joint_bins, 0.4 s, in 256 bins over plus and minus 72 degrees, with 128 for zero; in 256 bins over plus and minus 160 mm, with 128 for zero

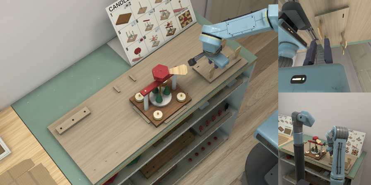R joints -20 22 16 101 -37 75 113, 466 220 135, 1 -17 -98, 100 -2 1, 22. Torso joints 451. Base. Camera -96 1037 1400, 43 -33 -84, -66 -75 -5

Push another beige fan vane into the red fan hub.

128 129 128 131 129 124 131 78 128 128 128 128
